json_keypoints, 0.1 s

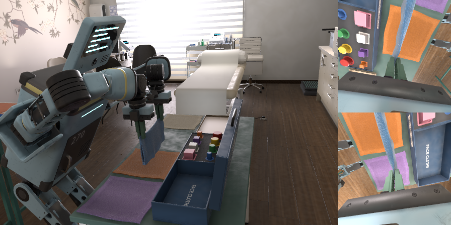R 409 -58 217, 3 0 -100, 100 -2 3, 4. L 414 155 216, 3 1 -100, -100 1 -3, 4. Base. Camera 840 -1014 654, -30 90 -32, 95 29 -7
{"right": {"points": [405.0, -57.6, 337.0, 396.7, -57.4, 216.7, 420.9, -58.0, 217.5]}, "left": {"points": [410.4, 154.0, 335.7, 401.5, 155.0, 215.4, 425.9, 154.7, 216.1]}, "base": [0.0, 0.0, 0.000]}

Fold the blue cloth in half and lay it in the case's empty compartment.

{"right": {"points": [414.5, -88.9, 339.0, 408.5, -89.3, 218.7, 430.1, -89.6, 219.5]}, "left": {"points": [418.8, 123.2, 338.7, 412.7, 124.0, 218.3, 434.4, 123.8, 219.2]}, "base": [0.0, 0.2, 0.000]}
